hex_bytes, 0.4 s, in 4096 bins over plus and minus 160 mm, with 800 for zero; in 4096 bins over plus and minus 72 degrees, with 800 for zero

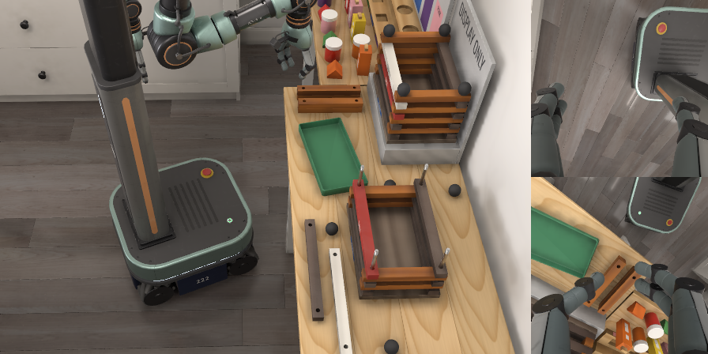R 85 1071 1254, 0 100 0, -67 0 74, 36, tips 0 -27 145, 12 26 147, -12 26 147. L -412 1367 1616, 0 100 0, 39 0 -92, 126, tips 0 75 145, 12 -74 147, -12 -74 147. Base. Camera 2044, 1 77 64, 100 -1 0

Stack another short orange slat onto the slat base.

7F87FF805803804800B5C8008008008008008008008008008047FD80180080080000080080080080080080080080080092FA107C4
